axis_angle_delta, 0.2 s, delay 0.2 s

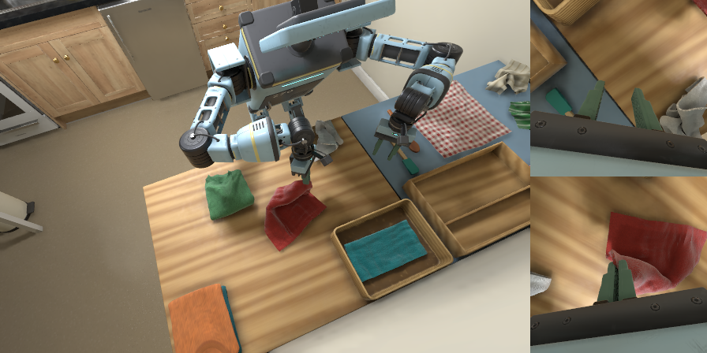R 511 -131 919, 29 5 -96, 67 -73 17, 3. L 532 154 941, 17 -17 -97, -75 -67 -1, 41. Base. Camera 847 -376 1704, -45 13 -88, 36 93 -5

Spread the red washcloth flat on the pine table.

right position: -3.2 3.3 -4.8; rotation: -0.99 0.02 -0.11 4.7; gripper: 0.5
left position: 0.0 0.1 0.0
base: 0.0 0.0 0.0
